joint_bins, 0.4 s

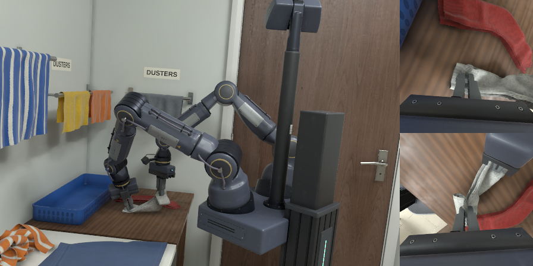R joints -43 65 -5 79 -14 50 -42, 439 128 88, 0 0 -100, 100 4 0, 5. L joints 29 54 18 90 -14 34 -41, 523 217 21, 11 -43 -90, -55 -78 31, 6. Torso joints 539. Base. Camera -678 1130 552, 67 -73 -13, -73 -68 8

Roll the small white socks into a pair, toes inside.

124 134 128 131 128 119 133 0 135 126 129 127 129 131 124 19 128 128 128 128
